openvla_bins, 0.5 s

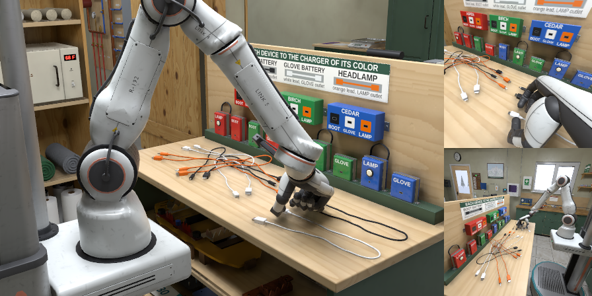R 168 160 1352, -28 77 57, 69 -25 68, 14, tips 25 41 154, 25 92 157, 9 62 105, -14 57 94, -30 56 84. Base. Camera 570, -2 -95 -30

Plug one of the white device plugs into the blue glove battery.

128 142 133 128 128 128 26 128 128 128 128 128 128 128 128 128 128 128 128 128 128 128 128 128 128
